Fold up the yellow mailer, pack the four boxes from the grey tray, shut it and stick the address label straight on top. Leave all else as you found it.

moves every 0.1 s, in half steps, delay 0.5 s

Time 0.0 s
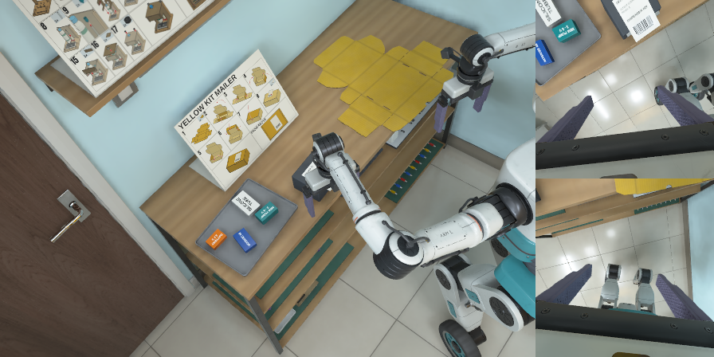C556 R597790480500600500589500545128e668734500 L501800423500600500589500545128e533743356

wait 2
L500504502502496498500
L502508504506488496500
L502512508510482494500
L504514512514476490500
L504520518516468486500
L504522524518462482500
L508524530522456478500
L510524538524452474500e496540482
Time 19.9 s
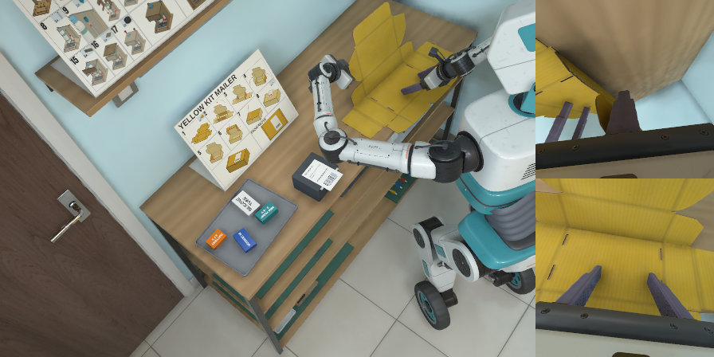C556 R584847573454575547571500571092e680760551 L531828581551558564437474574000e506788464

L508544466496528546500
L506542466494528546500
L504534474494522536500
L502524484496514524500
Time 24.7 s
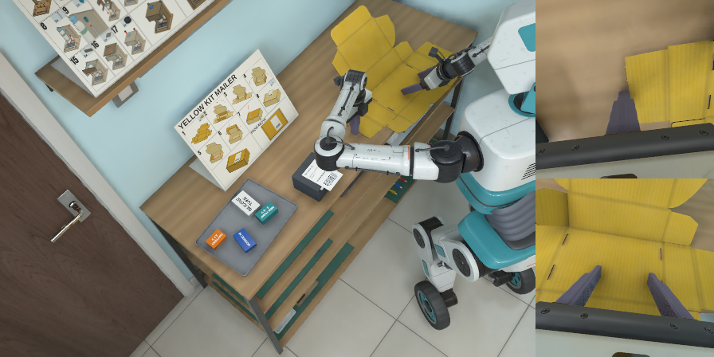C556 R584847573454575547571500571092e680760552 L526850524499600500571501571000e501780453

L516456520
L522456524
L526462528
L526470528
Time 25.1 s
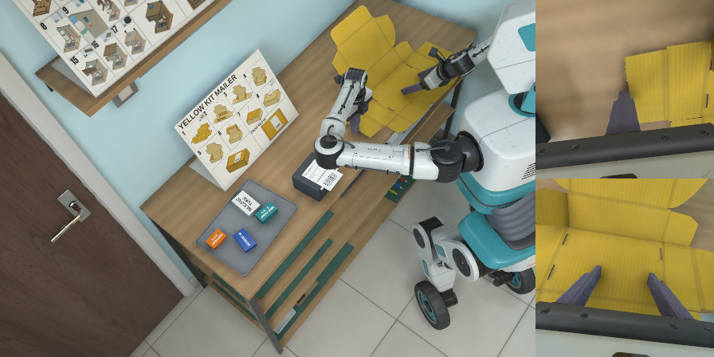C556 R584847573454575547571500571092e680760552 L526848524499600499571501571000e501778454

L518482520
hold
L504502506
hold
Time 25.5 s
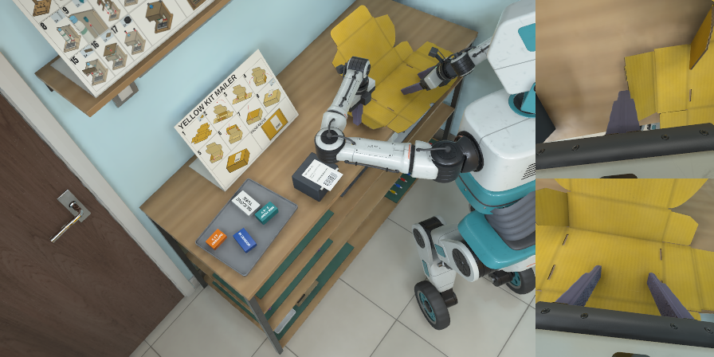C556 R584847573454575547571500571092e680760552 L529838527499600499571501571000e502776457

L502500504
L498490502
R502516498 L498478502500500498513
R502502498 L512476518502500500500
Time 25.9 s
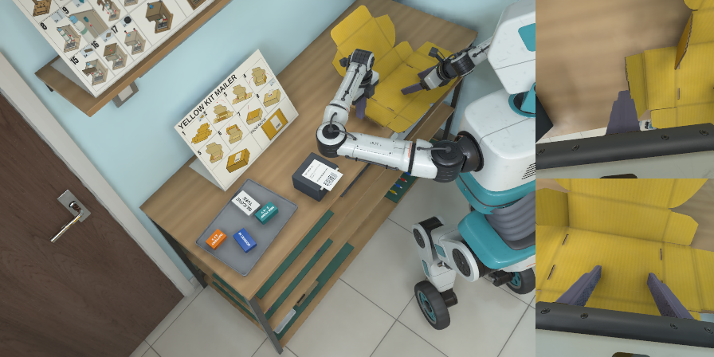C556 R584847573454575547571500571092e680760552 L532835529499600500571501571000e503774461

R504484496498498496490 L532480540502500502535
R516470490498488494500 L557486562504500502500e531482566
R532468482498476490465 L571488575504500504538
R556488472498458484500 L575490581504500504500
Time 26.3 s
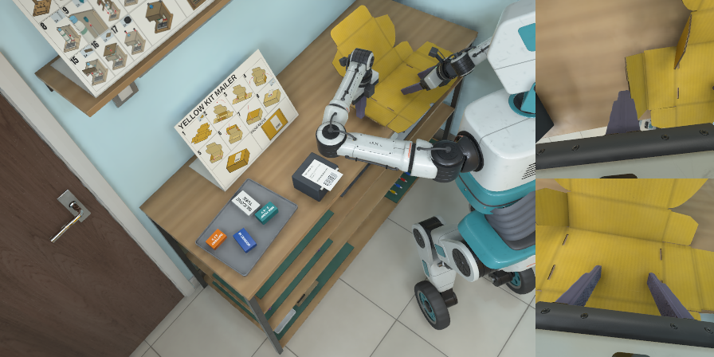C556 R584847573454575547571500571092e680760552 L531834529500600500571501571000e503774460

R574508461500442476460e574470491 L575492583504500504523
R582516455500436474473e570474487 L573492579506500504500
R584518453498436474464e564476485 L569494575506500504514
R584516455498438474500e568506491 L561514565506500502500
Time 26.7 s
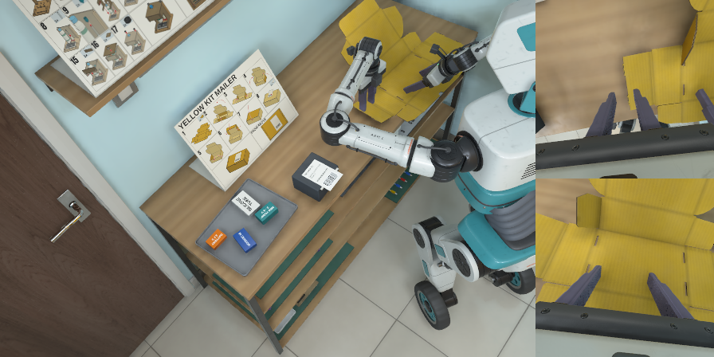C556 R586843572454578543566498575082e682756551 L540830539498600501571500570045e507772469

R580516459498440476500e574536497 L550538556504500502500
R564514467498452480500e554536498 L530568534
R542508480500468486500 L512588514
R520504488500484492500 L498582502
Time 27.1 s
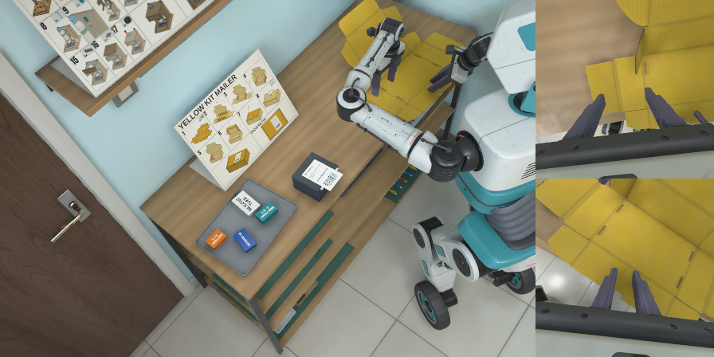C556 R602844563453585523529490595020e697749549 L556828557495600504571501570089e520769487

L498562500
L500542500502500500500
L500532500
L498524500
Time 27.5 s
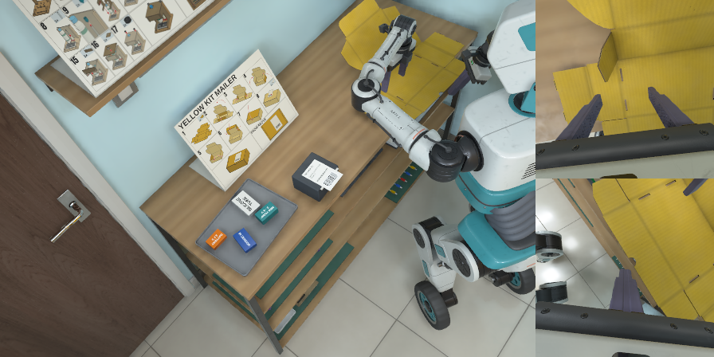C556 R618847556462592506489490599000e711753547 L565838566494600505571501570091e531772498

hold
hold
hold
hold
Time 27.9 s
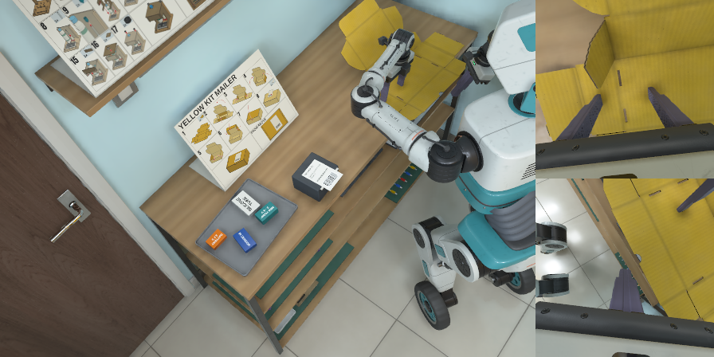C556 R619847555463593504485490598000e712754547 L565849567494600506571500570091e531780498

hold
hold
R498502504
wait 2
R506512514
R516524530
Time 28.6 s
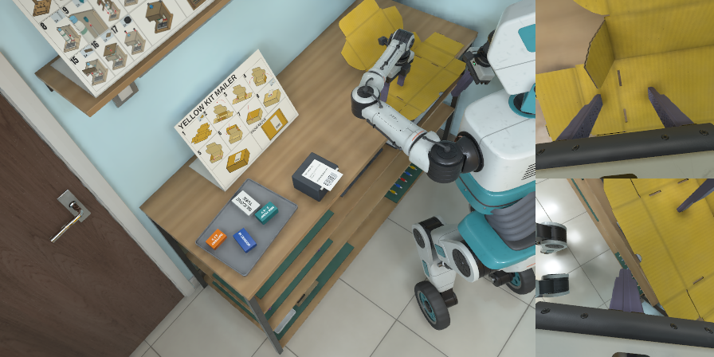C556 R619847555463593504485490598000e712754547 L565849567494600506571500570091e531780498

R526536546
R528542554
R516534552
R502516542
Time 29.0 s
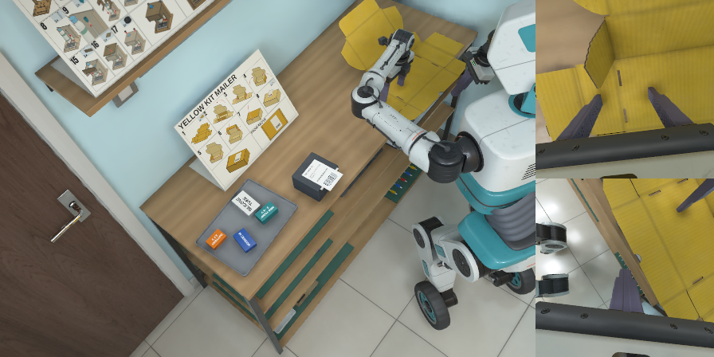C556 R619848555463593504485490598000e712754547 L565849567494600506571500570091e531780498

R490490524
R484470510e490482500
R478450510e488472498
R470440516e486472498
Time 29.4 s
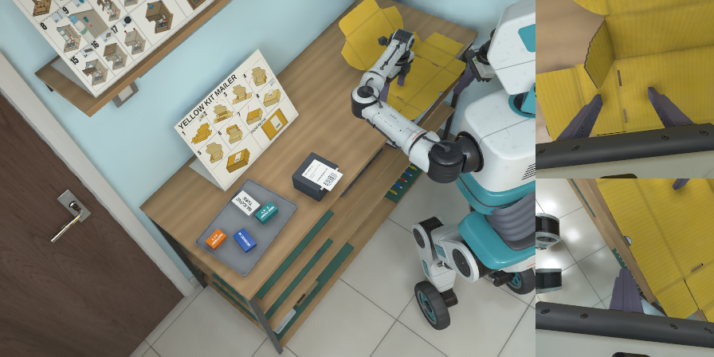C556 R624855565463593504485490598000e715759548 L565849567494600506571500570091e531780498

R456438526
R448446538
R444458546
R442472551
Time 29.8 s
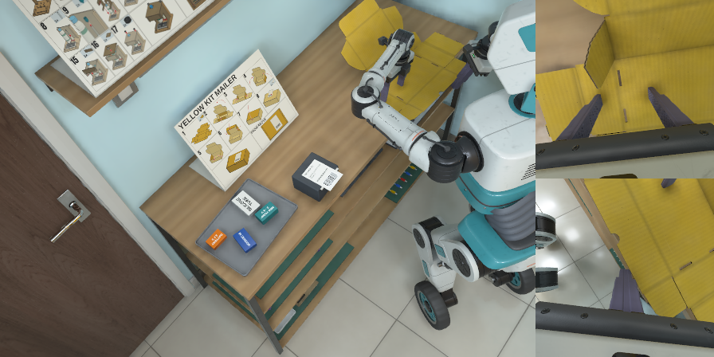C556 R623852569464593504485490598000e714760548 L565849567494600506571500570091e531780498

R444490552
R446504550e440514513
R456514542e448514508
R470518530e464514506
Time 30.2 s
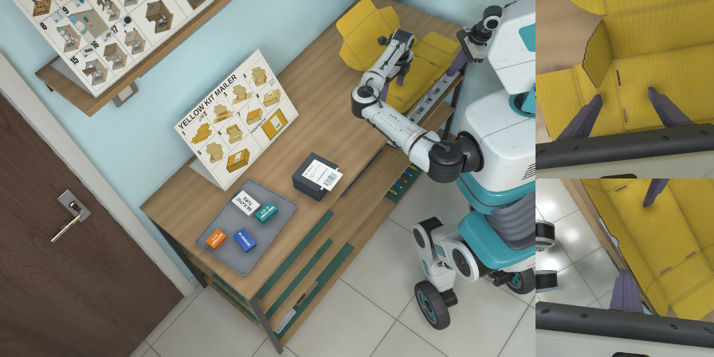C556 R616840575464593504485490598000e709756549 L564849567493600507570500571091e531780498

R492506510
R510494492502498502518
R522488482508492498500
R528486480516484496532
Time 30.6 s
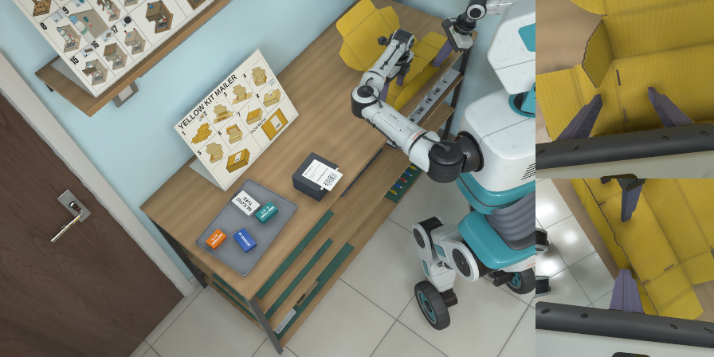C556 R606837585464593503485491598000e697758551 L564849567493600507570500571091e531780498

R530484486528472492500
R532486492536462488510
R532486492540456486500e526460482
R532486490540454486500
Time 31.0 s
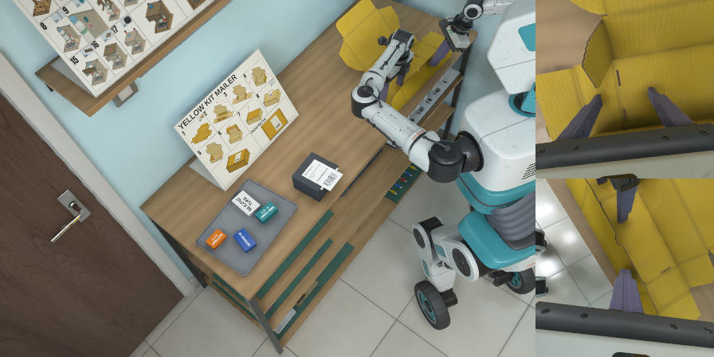C556 R605838585464593504483489598000e695759552 L564849567493600507570500571091e531779498

R526490490534462488500
R518498494526472490500
R504518504514484494500
R492538512506494498500
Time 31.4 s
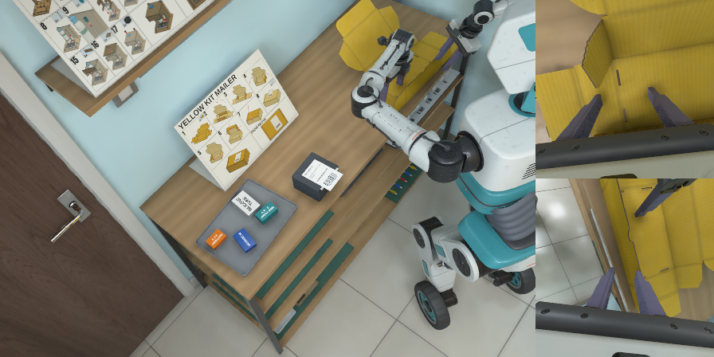C556 R612834582468593517460470587039e702753549 L564849567493600507570500571091e531779498

R488544514
R490536512498500500461
R494520508
R498506502500500500500
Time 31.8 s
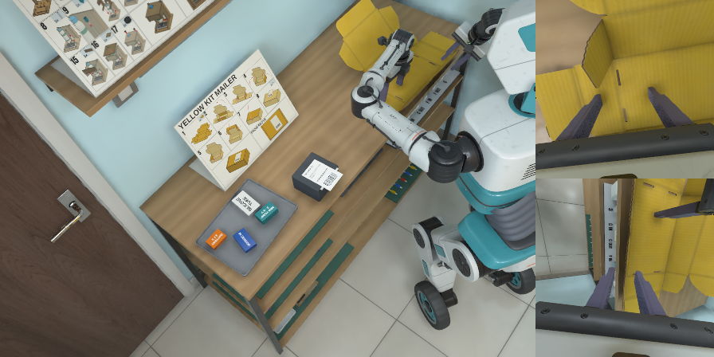C556 R617832580469590531438456565039e707747546 L564849567493600507570500571091e531780498

hold
R500502502
hold
hold
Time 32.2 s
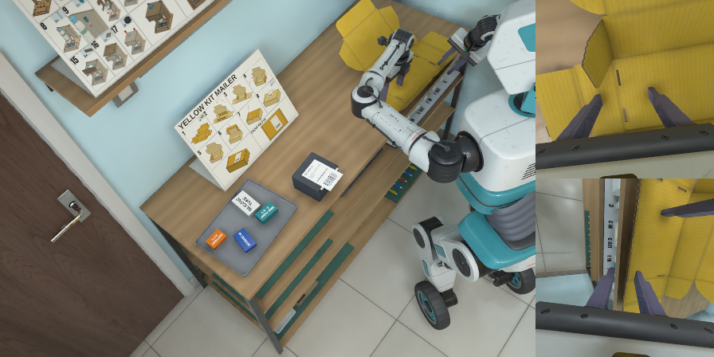C556 R615840582469590531437456564039e704751548 L564849567493600507570500571091e531780498

hold
L536502536
R502510496 L565484567
R494508484496506498500 L550478556500506500500
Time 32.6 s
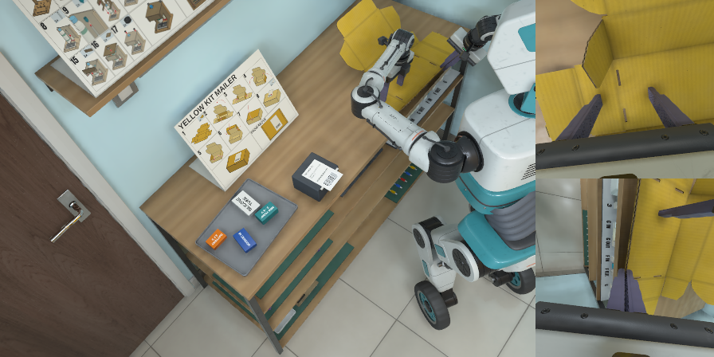C556 R614839583468589532437454562003e704751548 L565849567494600507571500571091e531780498

R486508466496514498500e470484500 L510480520502512500500e518482510
R472506444496520498500 L478490492502520500500
R463506432496524498500 L466496476502526500500
R459506428496526500500 L462500470500528500500
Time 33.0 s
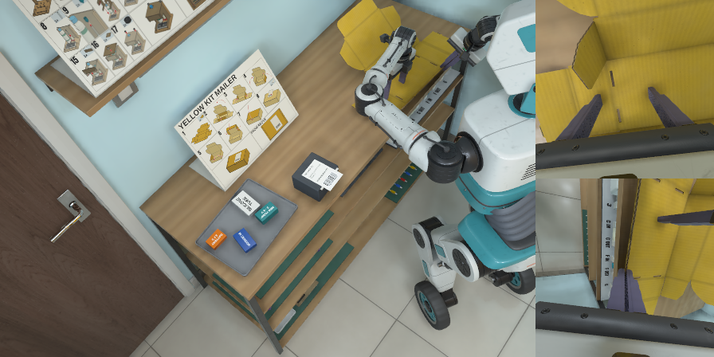C556 R614839583468589533437454563002e704751548 L569849572494600506571500570091e535780500

R457506426496528500500 L460500470500528500500
R453508426496528500500 L462502470498528500500
R453508430496526500500e414492487 L464502470498526500500
R463510442496520500500 L472502476500522500500
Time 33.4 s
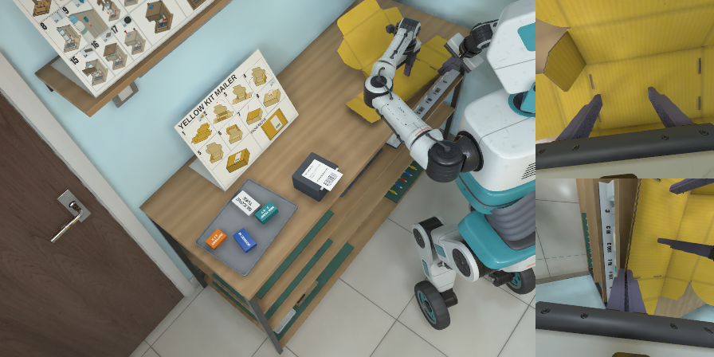C556 R610839575473589536444455570003e698747548 L570846575494600507578500562091e542777504

R474510456496514500500 L480506484500516500500
R486510474 L490516494
L496526500
L498530500
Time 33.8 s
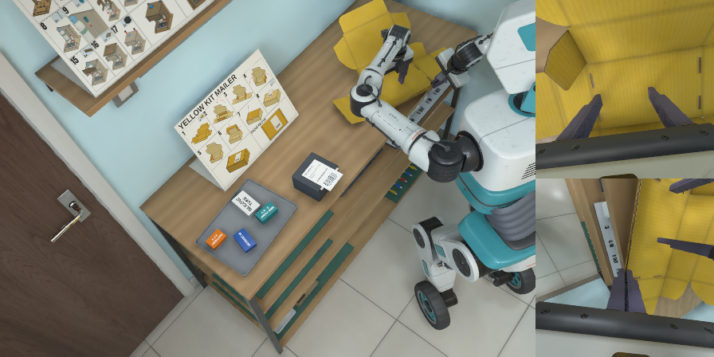C556 R600839560481589541461454580002e681745547 L562845568496600508590500544091e531777497

L500528500
L500524500
L500524500498500500500
R498510496494500500500
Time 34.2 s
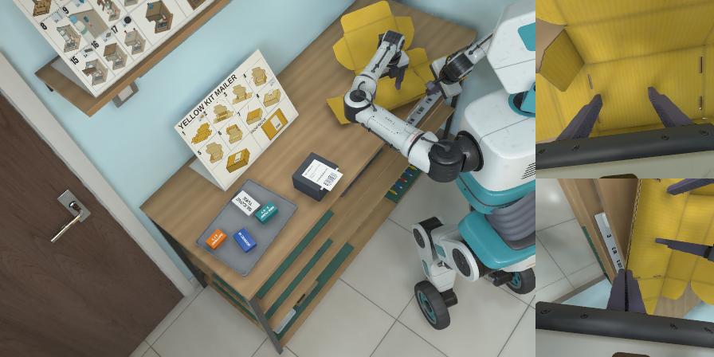C556 R596839553484589543468454583002e669743544 L558848565497600508594500535091e526778493

hold
R498510496494500500522
hold
hold
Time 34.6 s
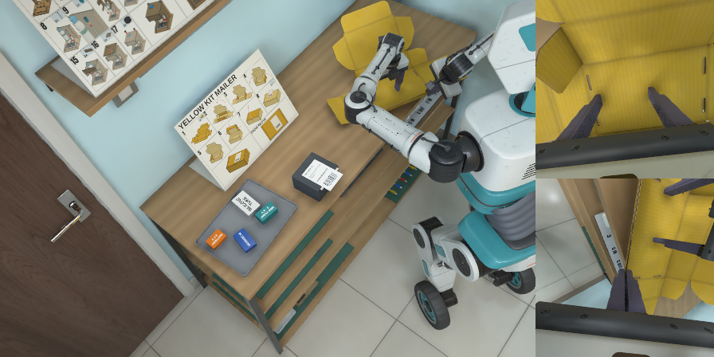C556 R596839553484589543468454583002e669744544 L558849565497600509594500535091e526780493

hold
hold
hold
R500498502
R504484498
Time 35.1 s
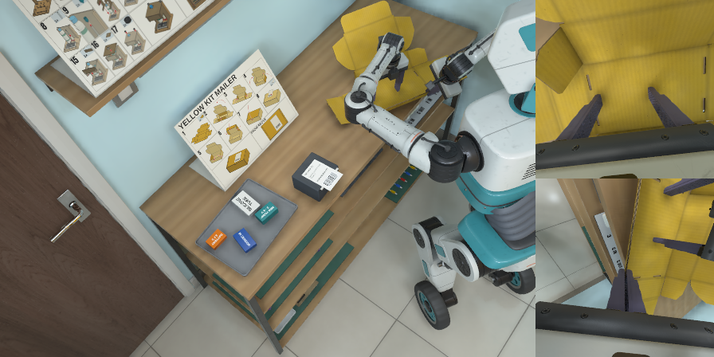C556 R596839553484589543469454583006e669744544 L558849565497600508594500535091e526780493

R508466494496500498500
R512460494492504500500
R516466494484514504495
R526484498474530510500
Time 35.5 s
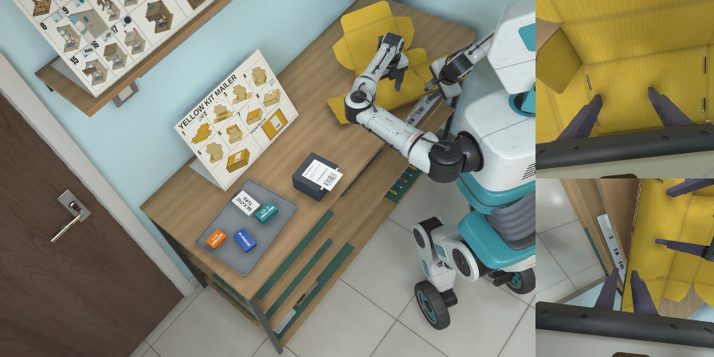C556 R596840552484590541469456584024e669744544 L558849565497600508594500535091e526780493

R532500504466542516491e562514515
R536510506460552520500e574526517
R538512506454558522485e582534517
R536510506452558522500
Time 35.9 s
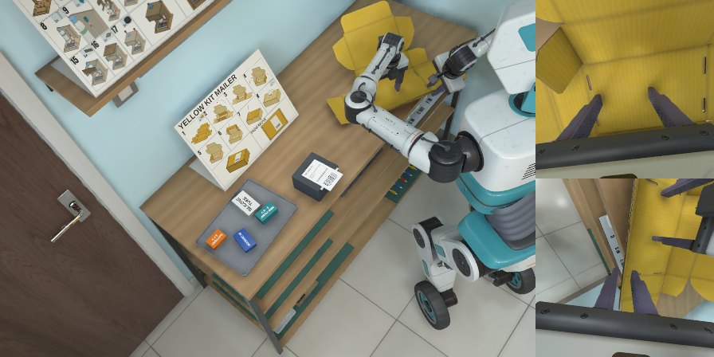C556 R598833551485591538471459587024e673741544 L558849565497600508594500535091e526780493

R536508508454558522500
R536506508454560522500
R536504508454558522500
R534504508454558522500e588540483
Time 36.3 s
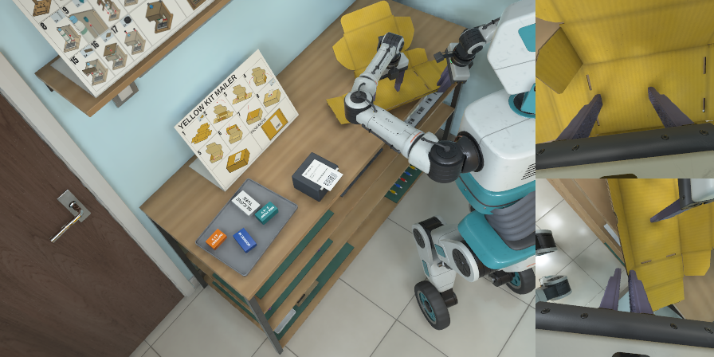C556 R605833551482597518506483598005e686744547 L558849565497600508594500535091e526780493

R534506510454558522500e584538477
R530504512458554520500
R526506512462548518500
R516524512472534514500
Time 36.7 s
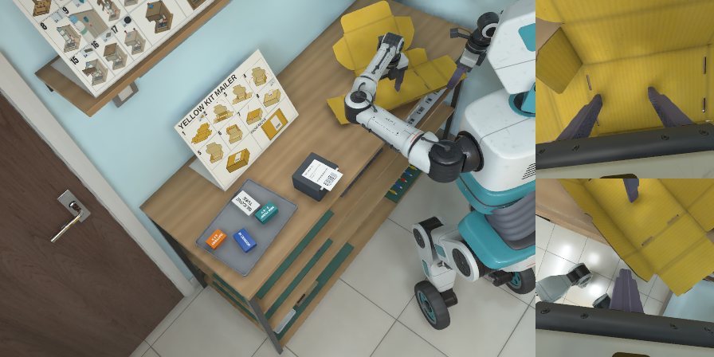C556 R613834552468595495549521585000e706753549 L558849565497600508594500535091e526780493

R506544514484520508500
R492556518492510502500
R482552520
R468520532500500500500
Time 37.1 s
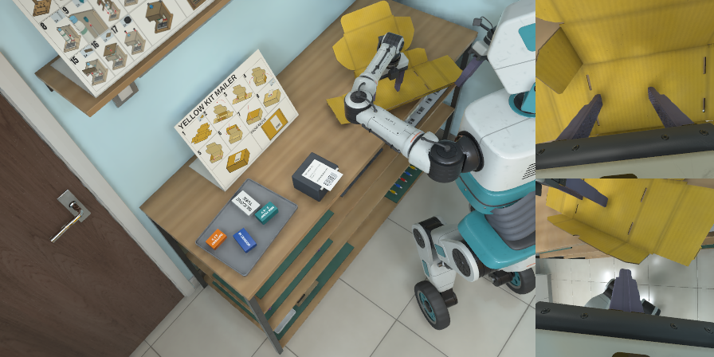C556 R621834554448584483571553547000e724762545 L558849565497600508594500535091e526780493

R458484544e454492522
R444466548e444484524
R434464545e436484525
R422474525e432490523
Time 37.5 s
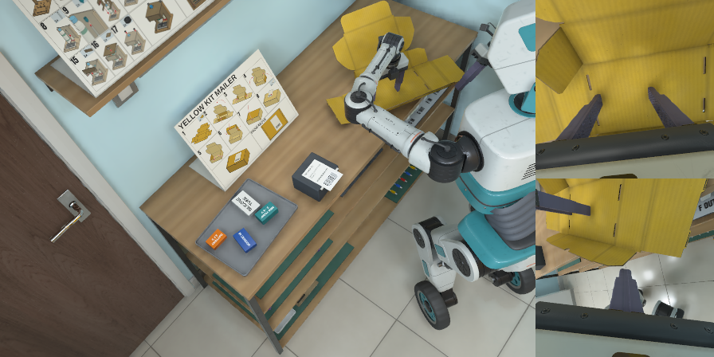C556 R621843557441579481573561530000e729770543 L558849565497600508594500535091e526780493

R418482507e432488519
R432496489
R456502484
R492504498
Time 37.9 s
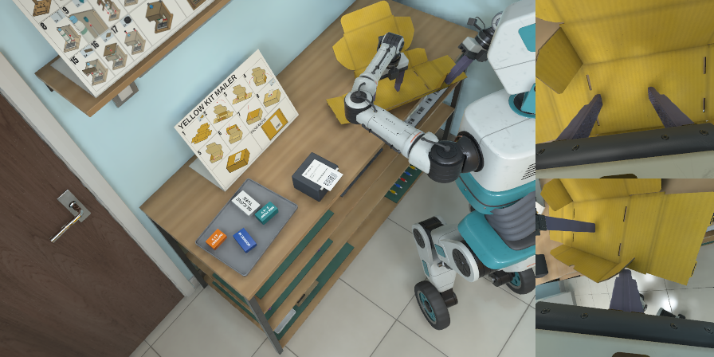C556 R611840566441579481573561530000e719770548 L558849565497600508594500535091e526780493

R524498516
R552484528
R564472533502500500500
R553472560512504500500e536482488
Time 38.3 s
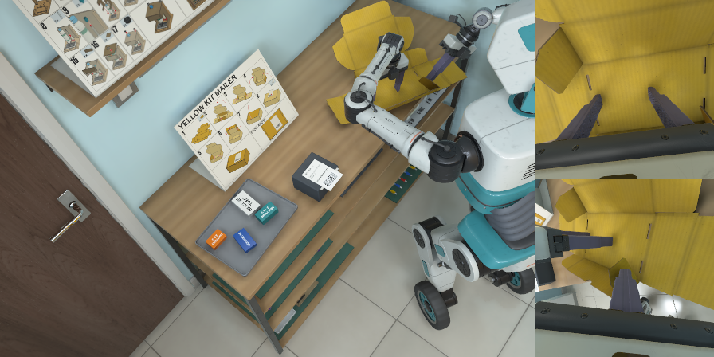C556 R596837566442579481573561530000e705768552 L558849565497600508594500535091e526780493

R533482590524508498500
R515498618536512496500
R501508634542514496500
R487512636536512498500e456500512
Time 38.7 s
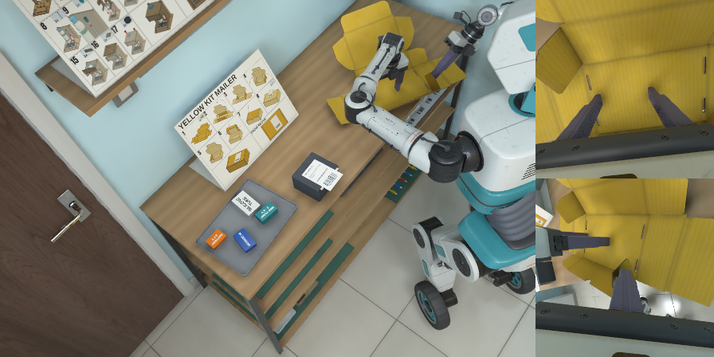C556 R603834569441579482573561530000e708768551 L558849565497600508594500535091e526780493

R479516628526508498500e438512517
R475522612e426530517
R473532590e418540515
R476558550502502500500e440544511
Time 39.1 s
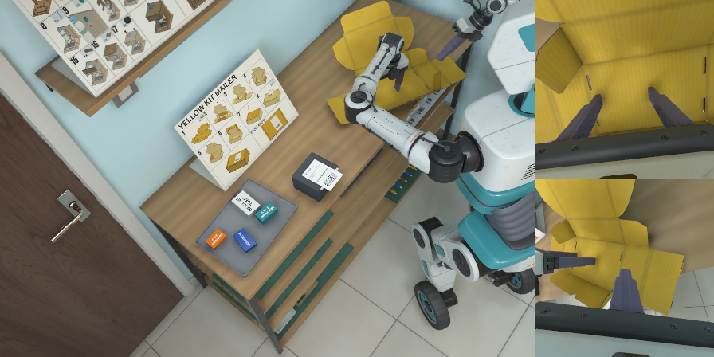C556 R609831590442581503576553537000e712765550 L558849565497600508594500535091e526780493

R480574514
R486556484
R488524460
R492488444
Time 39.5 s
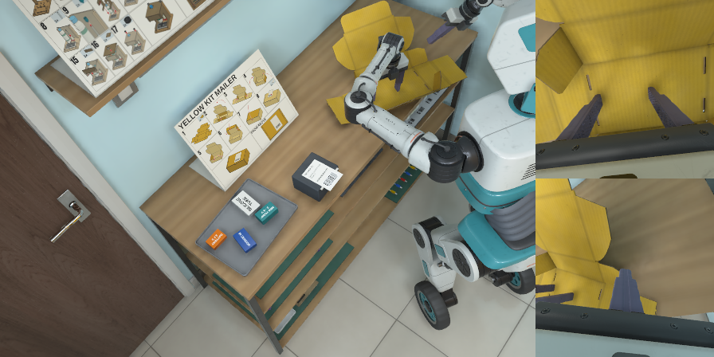C556 R605834615443580517578547541000e700768553 L558849565497600508594500535091e526780493

R491466434
R469462422e510446496 L500524500
R447468426
R435476443
